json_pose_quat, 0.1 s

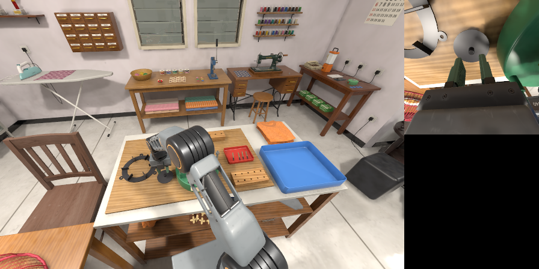R 559 176 86, -1 0 -100, -14 -99 0, 30. Base. Camera 21 140 744, 73 -24 -64, -31 -95 0
{"arm": {"position": [0.559, 0.176, 0.086], "rotation": [0.002, 0.998, -0.070, -0.004], "gripper": 0.030}, "base": [0.000, 0.000, 0.000]}

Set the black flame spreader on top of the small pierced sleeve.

{"arm": {"position": [0.560, 0.176, 0.073], "rotation": [0.000, 0.998, -0.070, -0.002]}}
